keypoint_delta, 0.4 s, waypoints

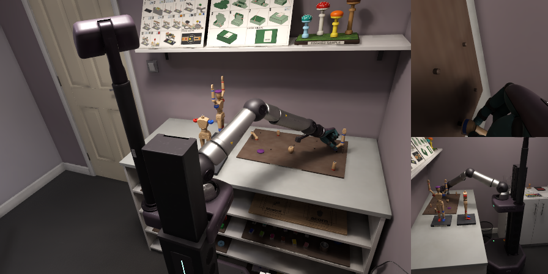R 604 812 1195, 63 71 -31, 44 0 90, 2, tips 16 35 124, 16 58 125, 6 45 63, -10 42 56, -22 41 51. Base. Camera 859, -5 50 87, 99 10 0

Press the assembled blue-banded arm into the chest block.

R419432488486518517480519510t501507498i501492497m500500501r499502499l500500500 B500500500
